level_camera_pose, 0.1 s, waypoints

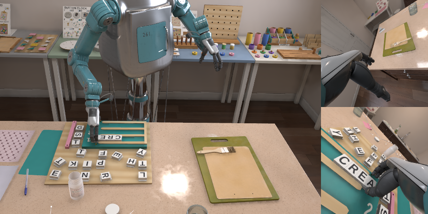R -261 905 1138, 0 100 0, 6 0 -100, 43, tips 15 18 124, 20 76 125, 4 77 125. L 291 670 1473, 0 100 0, -67 0 74, 96, tips 15 12 123, 21 -106 124, 4 -106 125. Base. Camera 960, 3 54 84, 100 -5 0
R435726534500600500506500400043t500500500i500500500m500500500 L573668618500600500433500574096t500500500i500500500m500500500 B500500500

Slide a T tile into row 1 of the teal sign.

R444722528500600500506500400045t500499500i501501500m500501500
